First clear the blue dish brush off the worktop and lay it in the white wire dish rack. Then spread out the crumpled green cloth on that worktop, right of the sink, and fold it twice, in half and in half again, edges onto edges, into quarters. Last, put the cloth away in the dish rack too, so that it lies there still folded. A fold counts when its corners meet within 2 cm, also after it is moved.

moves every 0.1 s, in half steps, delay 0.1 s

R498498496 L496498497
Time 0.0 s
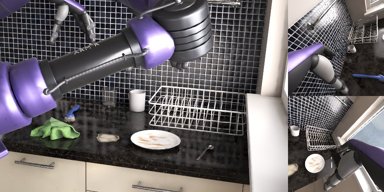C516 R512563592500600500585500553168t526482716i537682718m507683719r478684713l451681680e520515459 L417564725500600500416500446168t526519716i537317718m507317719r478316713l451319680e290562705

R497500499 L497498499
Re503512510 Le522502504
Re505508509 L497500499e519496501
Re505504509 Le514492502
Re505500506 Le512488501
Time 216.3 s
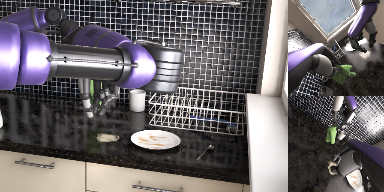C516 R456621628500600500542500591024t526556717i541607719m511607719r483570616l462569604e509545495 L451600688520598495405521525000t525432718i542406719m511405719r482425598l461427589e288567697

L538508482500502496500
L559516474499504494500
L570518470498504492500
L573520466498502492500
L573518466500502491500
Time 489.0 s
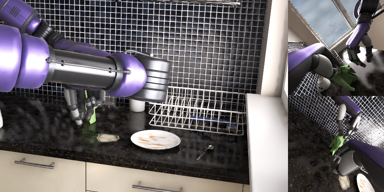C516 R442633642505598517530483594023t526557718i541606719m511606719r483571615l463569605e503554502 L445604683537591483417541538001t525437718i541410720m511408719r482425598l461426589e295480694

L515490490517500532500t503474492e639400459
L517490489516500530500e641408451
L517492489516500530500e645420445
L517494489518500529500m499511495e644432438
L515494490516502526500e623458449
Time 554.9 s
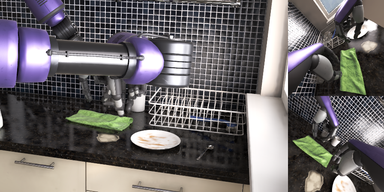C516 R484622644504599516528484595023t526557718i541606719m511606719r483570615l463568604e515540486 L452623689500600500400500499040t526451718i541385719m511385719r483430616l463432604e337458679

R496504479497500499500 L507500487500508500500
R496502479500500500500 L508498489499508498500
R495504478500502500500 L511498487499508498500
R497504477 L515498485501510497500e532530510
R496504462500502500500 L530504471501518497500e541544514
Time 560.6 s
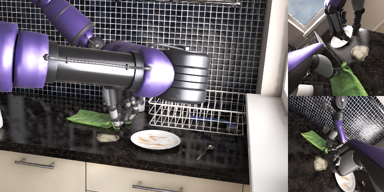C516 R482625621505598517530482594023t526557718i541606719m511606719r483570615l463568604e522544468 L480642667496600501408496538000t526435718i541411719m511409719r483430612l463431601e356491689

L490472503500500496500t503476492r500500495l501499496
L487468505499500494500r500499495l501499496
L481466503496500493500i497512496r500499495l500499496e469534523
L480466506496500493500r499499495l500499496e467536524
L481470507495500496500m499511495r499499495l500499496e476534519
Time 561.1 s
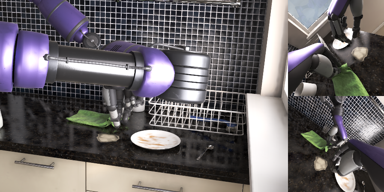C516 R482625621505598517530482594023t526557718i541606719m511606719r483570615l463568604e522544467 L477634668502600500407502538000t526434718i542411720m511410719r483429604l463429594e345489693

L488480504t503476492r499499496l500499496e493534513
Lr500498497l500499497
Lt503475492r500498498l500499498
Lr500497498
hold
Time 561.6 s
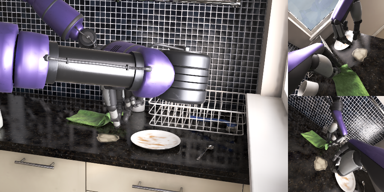C516 R482626621505598517530482594023t526557718i541606719m511606719r483570615l463568604e522544468 L476631669503600498407504538000t526434718i542412720m511411719r483427599l462427589e342490694

R493498499 L493492499501500497500r499497499
R483502502 L479482507498500492500i497512495m499511494
R470506507 L464472512495500487500
R458508511 L451468519493500481500
R453508513 L445470520490500481500
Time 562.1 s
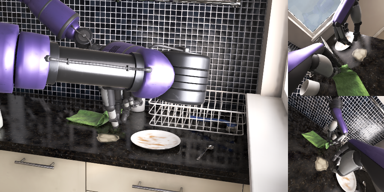C516 R478626623505598517530482594023t526557718i541606719m511606719r483570615l463568604e521545471 L471627671511599497408511538000t526434718i543412720m511410719r482424598l461427589e327494698

R456510514 L442480523487500480500e393598533
R456508516 L442486523487502480500e402600524
R458508515 L446492522489502479500e422582514
R458508515 L449496520488500481500e445558506
R463506515 L454498520489500483500e461544503
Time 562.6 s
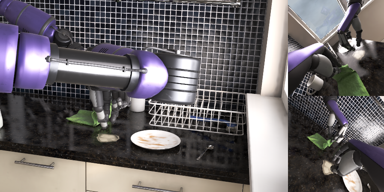C516 R466629627505598516530483594023t526557718i541606719m511606719r483570615l463568604e517548480 L458622676531594489413533537000t526433718i543412720m511410719r482424598l461427589e296511703

R466506518 L454502520489500483500e469534501
R466508518 L453508518489500483500e482528500
R465506519 L451510519489500483500e487524500
R463506519 L449512520490500481500e491518500
R465506520 L449514520490500481500e498514501
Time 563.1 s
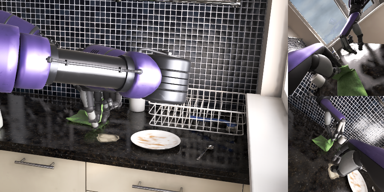C516 R458631632505599516530483594023t526557718i541606719m511606719r483570615l463568604e512550488 L448623680547586481420551533000t526433718i543411720m511410719r482424598l461427589e280519701

R467506519 L450516521489500479500e511510503
R473504517 L454518520490502481500e533502507
R477502512 L459518517491502482500e544496511
R483500507 L467518515493500486500e559492514
R488496506 L474514511494500488500m499512494e569482516
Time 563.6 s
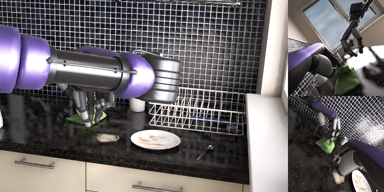C516 R450633637506599516530483594023t526557718i541606719m511606719r483570615l463568604e508552495 L437626685564573475433569528000t526433718i543411720m511410720r482424598l461427589e277522700

L483512507e571484515
R497502499 L495506503498502501500
L498500501
hold
hold
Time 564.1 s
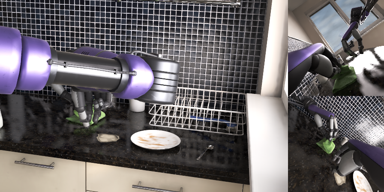C516 R450633638505598517530482594023t526557718i541606719m511606719r483570615l463568604e508553495 L435628686567569472436573526000t526433718i543411720m512410720r482424598l461427589e281520701

hold
L496498500
R497500499 L494498501
L494498501
hold
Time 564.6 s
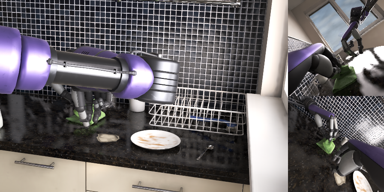C516 R449633638505598517530482594023t526557718i541606719m511606719r483570615l463568604e508553495 L435628686566569472436572526000t526433718i543411720m512410720r482424598l461427589e281520701

hold
hold
L493506499502500504500e540490508
L489514501504500507500e548482509
L488516502505500509500e552478509
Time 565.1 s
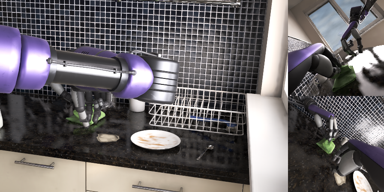C516 R449633638505598517530482594023t526557718i541606719m511606719r483570615l463568604e508552495 L434630686565571473434570527000t526433718i543411720m512410720r482424598l461427589e282518701

L489518501506500511500e551472507
L491518500508500516500
L496512500507500519500
L496508500507500517500
L495508498507500514500
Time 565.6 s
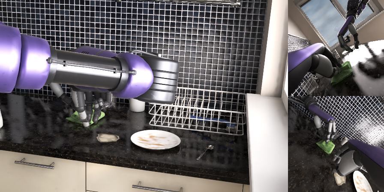C516 R449633638505598517530482594023t526557718i541606719m511606719r483570615l463568604e508553495 L432635687555580477425559530000t526433718i543411720m511410720r482424598l461427589e286511701

hold
hold
hold
hold
hold
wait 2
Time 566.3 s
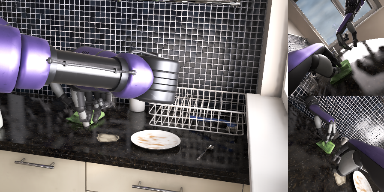C516 R449633638505598517530482594023t526557718i541606719m511606719r483570615l463568604e508553495 L432636687552583479424556531000t526433718i543411720m511410720r482424598l461427589e287509701

hold
L497496499
hold
L496496500
hold
L497494499
L499488498498500496500
L503478496496500493500
L505476497495500491500
R497498499 L507476496497500490500
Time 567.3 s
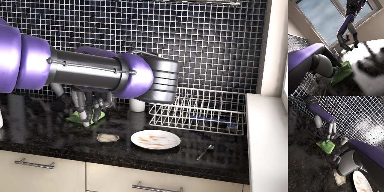C516 R449633638505598517530482594023t526557718i541606719m511606719r483570615l463568604e508553495 L433633686555580477426560530000t526433718i543411720m511410720r482424598l461427589e285510701

L508480494498500492500
L509480491496500493500
L511478490496500493500
L510482493498500492500
L503494496
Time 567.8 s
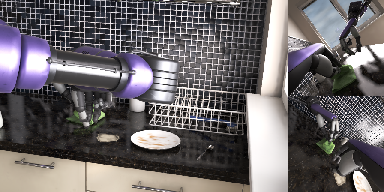C516 R449633638505598517530482594023t526557718i541606719m511606719r483570615l463568604e508553495 L437628684561575475430566529000t526433718i543411720m512410720r482424598l461427589e285513701

L491510500500500500500
L488516502502500504500
L488520502503500505500
L489518501503500510500
L491518500505500513500
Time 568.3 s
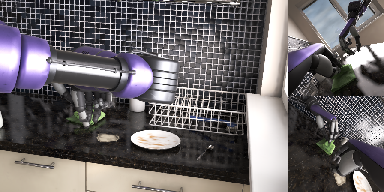C516 R449633638505598517530482594023t526557718i541606719m511606719r483570615l463568604e508553495 L435632684559577476429564530000t526433718i543411720m511410720r482424598l461427589e286513702

L493514499506500512500
L494512501506500511500
hold
hold
hold
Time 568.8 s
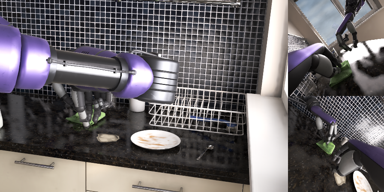C516 R449633638505598517530482594023t526557718i541606719m511606719r483570615l463568604e508553495 L434636685552582478424557531000t526433718i543411720m511410720r482424598l461427589e289509701

hold
L499496498506500511500
L499496498507500519500t502484494i497505497m499505496r500501503l501501503
L501494497509500522500t501499498i499487502m499493499r500505507l501502505
L500496496510500524500t500508500i498493498m500485500r500503510l502504512
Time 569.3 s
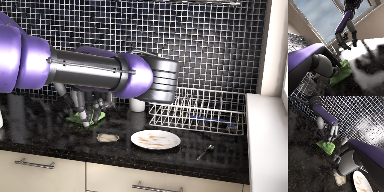C516 R450633638505598517530483594023t526557718i541606719m511606719r483570615l463568604e508553495 L434636685543588482418547533000t526432717i542408720m511408719r482426601l462428592e293502701

L499496498510500524500t500511501i499485500m500485501r500502507l501502507
L499496498508500520500t499511502i500488500m500489501r500501504
L500496500507500514500t500504501i501492501m500496500r500500504l500500503
L500496500506502508500t500501500m500500499r500500504
L496498500m500501500r500500504
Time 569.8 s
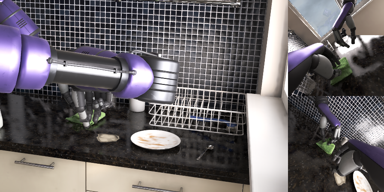C516 R449633638505598517530482594023t526557718i541606719m511606719r483570615l463568604e508553495 L434637685529595488412531536023t526443718i542393720m511393719r483429611l462431601e304488698

L495498498500500500500r500500504l501500502
Lr500501503l501501502
hold
hold
L490500503501500502500
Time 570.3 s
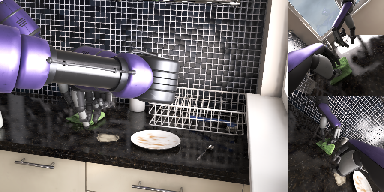C516 R449633638505598517530482594023t526557718i541606719m511606719r483570615l463568604e508553495 L434637685529595488412531536022t526442718i542394720m511394719r483430615l463432604e304488698

L483500507502500504500
L479498507502500504500
L479498507502500504500
L479498507
L479498507
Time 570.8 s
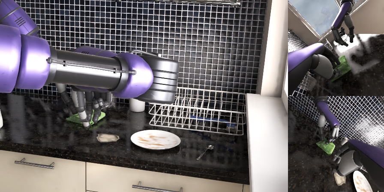C516 R449633638505598517530482594023t526557718i541606719m511606719r483570615l463568604e508553495 L429637687527596489411529536022t526442718i542394720m511394719r483430615l463432604e303486697

L485498506501500502500
hold
hold
hold
hold
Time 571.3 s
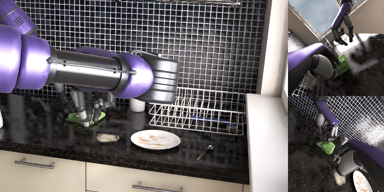C516 R450633638505598517530482594023t526557718i541606719m511606719r483570615l463568604e508553495 L428637688526596490411528537022t526442718i542394720m511394719r483430615l463432604e302485697

L489500501502500504500
L482502505503500505500
L479500507503500505500
L477498508
L480496508500500504500
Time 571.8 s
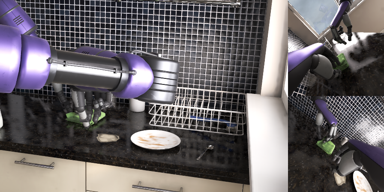C516 R449633638505598517530482594023t526557718i541606719m511606719r483570615l463568604e508553495 L424638689524597491411525537022t526442718i542394720m511394719r483430615l463432604e302482696

L480494508
L481490507503500505500
L479484507503500505500
L479474507503500505500
L482466505502500508500
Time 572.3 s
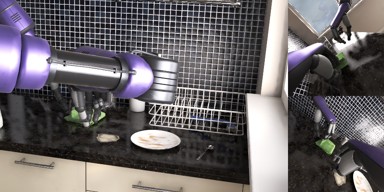C516 R449633638505598517530483594023t526557718i541606719m511606719r483570615l463568604e508553495 L419635691521597492410522537022t526442718i542394720m511394719r483430615l463432604e302477693

L487466505502500508500
L488470504502502508500
L490482503
hold
hold
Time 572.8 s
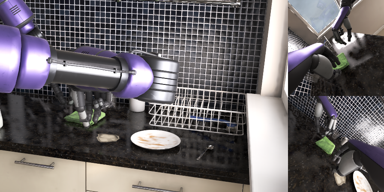C516 R449633638505598517530482594023t526557718i541606719m511606719r483570615l463568604e508553495 L416629692517598493409518537022t526442718i542394720m511394719r483430615l463432604e305468689

hold
hold
hold
R511498492 L497484499e539494497
R527498486 L497468499
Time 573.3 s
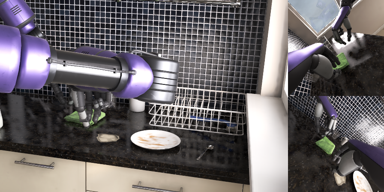C516 R450633637506598517530482594023t526557718i541606719m511606719r483570615l463568604e508553495 L416629692516598493409518538022t526442718i542394720m511394719r483430615l463432604e306467688

R537498481 L499456498
R538498478 L497452499
R531498482 L496460500501500502500
R521500489 L497472499e531490495
R510500493 L497486499
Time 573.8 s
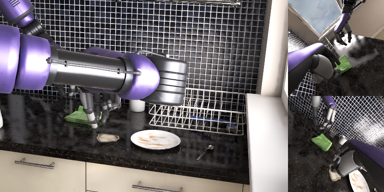C516 R459633633505598517530482594023t526557718i541606719m511606719r483570615l463568604e513551487 L417618692517598494409518537022t526442718i542394720m511394719r483430615l463432604e304459683

hold
hold
R497498499
hold
hold
hold
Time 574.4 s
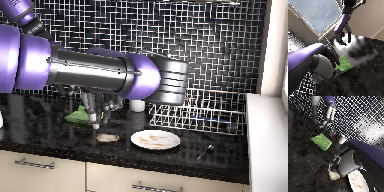C516 R460633633505598517530482594023t526557718i541606719m511606719r483570615l463568604e513551487 L416618692516598493409517537022t526442718i542394720m511394719r483430615l463432604e305459683

R496496497
hold
hold
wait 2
Le511524517
Le490538523
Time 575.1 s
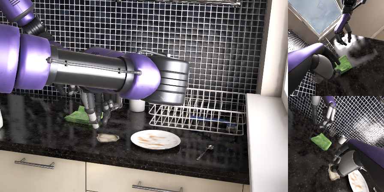C516 R460633633505598517530482594023t526557718i541606719m511606719r483570615l463568604e513551487 L416618692516598493409517538022t526442718i542394720m511394719r483430615l463432604e303460684

Le486542525
Le484544526
Le486546525
Le488546524
Le491544523
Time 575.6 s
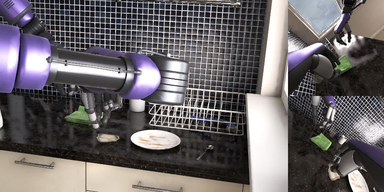C516 R460633633505598517530482594023t526557718i541606719m511606719r483570615l463568604e513551487 L417618692516599494409517538022t526442718i542394720m511394719r483430615l463432604e291468688

Le491544523
Le493546522
Le495546521
Le495546521
Le497544520
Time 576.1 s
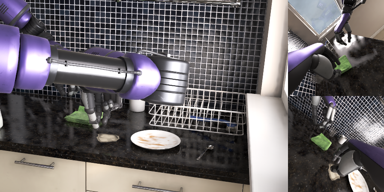C516 R460633633505598517530482594023t526557718i541606719m511606719r483570615l463568604e513551487 L417618692516599493409517538022t526442718i542394720m511394719r483430615l463432604e282477690

Le497546520
Le499546519
Le499548519
Le499550519
L495496498e500550518
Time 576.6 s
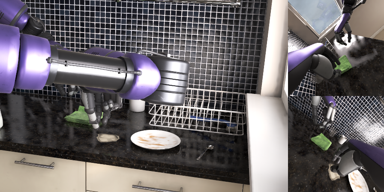C516 R460633633505598517530482594023t526557718i541606719m511606719r483570615l463568604e513551487 L417618692516599493409517537022t526442718i542394720m511394719r483430615l463432604e274487692

Le498552517
Le499554516
L493496499e501552515
Le498554514
Le500554513
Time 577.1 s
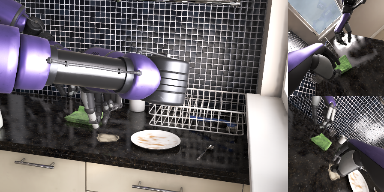C516 R460633633505598517530482594023t526557718i541606719m511606719r483570615l463568604e513551487 L416618692516599493409517538022t526442718i542394720m511394719r483430615l463432604e267501694

R497500499 L492494497e502554512
Le504554512
Le510542511
L494498497e517532511
Le522520511
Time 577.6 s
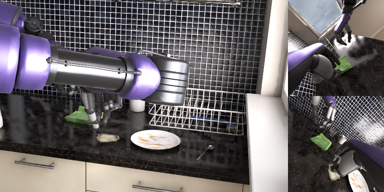C516 R460633633505598517530482594023t526557718i541606719m511606719r483570615l463568604e513551487 L416618692515599494409517538022t526442718i542394720m511394719r483430615l463432604e260517694

hold
hold
hold
hold
L495496498
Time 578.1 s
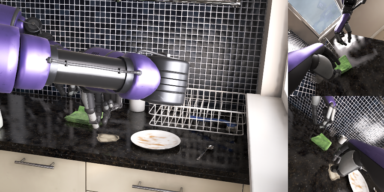C516 R460633633505598517530482594023t526557718i541606719m511606719r483570615l463568604e513551487 L417618692516598493409517537022t526442718i542394720m511394719r483430615l463432604e259520694

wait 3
L493496499
hold
L493496499
L491496500
L491494500500498500500
L489494501
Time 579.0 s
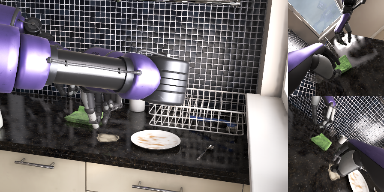C516 R460633633505598517530482594023t526557718i541606719m511606719r483570615l463568604e513551487 L416618693516598493409518537022t526442718i542394720m511394719r483430615l463432604e258521694

L490496503
L490496503
L488496504501498502500
L488496502
L486496503500498500500e531468511
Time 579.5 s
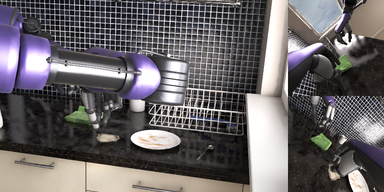C516 R460633633505598517530482594023t526557718i541606719m511606719r483570615l463568604e513551487 L415618694516599494408517536022t526442718i542394720m511394719r483430615l463432604e257522693

L486496503e531466511
L487494505500498500500e531468511
L486496503e531466511
L486496503499498503500
L484494504
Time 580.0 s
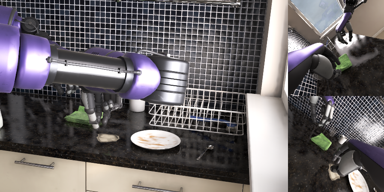C516 R460633633505598517530482594023t526557718i541606719m511606719r483570615l463568604e513551487 L413618696517598494408518534022t526442718i542394720m511394719r483430615l463432604e255524692

L482494505500498500500
L480496506500496500500
L480496506e525458509
L484494504498498501500
L484494504
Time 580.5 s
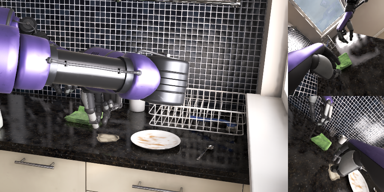C516 R460633633505598517530482594023t526557718i541606719m511606719r483570615l463568604e513551487 L411618698517598493407518532022t526442718i542394720m511394719r483430615l463432604e252528691

L479496502499498503500
L477496503
L479494502500498500500
L480496501498496501500e521456509
L479496499e523446513
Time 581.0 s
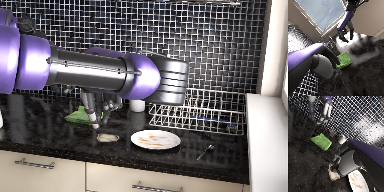C516 R460633633505598517530482594023t526557718i541606719m511606719r483570615l463568604e513551487 L409618700516598493406518529022t526442718i542394720m511394719r483430615l463432604e249534689

L480496497498498501500e523446513
L479498495e523448513
L482498496498498501500e524444515
L485496497e524440517
L494498492498500501500e538412525
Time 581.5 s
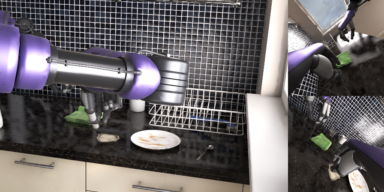C516 R460633633505598517530482594023t526557718i541606719m511606719r483570615l463568604e513551487 L407619701516598492405518526022t526442718i542394720m511394719r483430615l463432604e247539688

L499498489e549390529
L495498491498500501500e545402526
L490496494e534426518
L478508489499498498500e518462509
L496468497503496492500e522424511
